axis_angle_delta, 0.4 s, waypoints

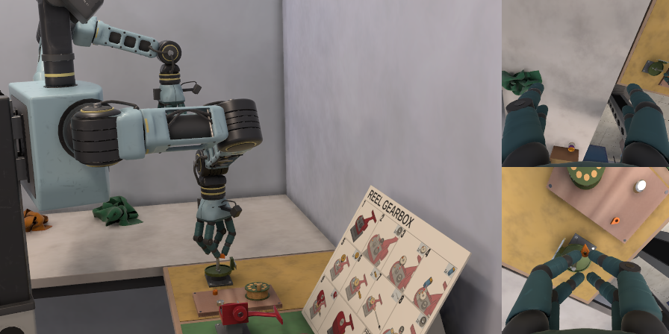R 397 45 91, -1 0 -100, -94 -34 1, 8, tips 19 -12 131, 19 12 131, -19 9 130, -19 -9 130. L 426 410 330, 0 0 -100, 0 -100 0, 112, tips 19 66 131, 19 -66 131, -19 -66 131, -19 66 131. Base. Camera -215 -1522 679, 40 89 -22, 91 -42 -3

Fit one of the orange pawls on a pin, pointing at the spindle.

right position: 2.0 5.6 0.1; rotation: 0.01 -0.01 -1.00 31.3; gripper: 0.0; thumb: 0.0 0.2 0.0; index: 0.0 -0.3 -0.1; middle: 0.0 0.0 0.0; ring: 0.0 0.0 0.0
left position: 0.0 0.0 0.0; rotation: 0.28 -0.96 0.03 0.1
base: 0.0 0.0 0.0
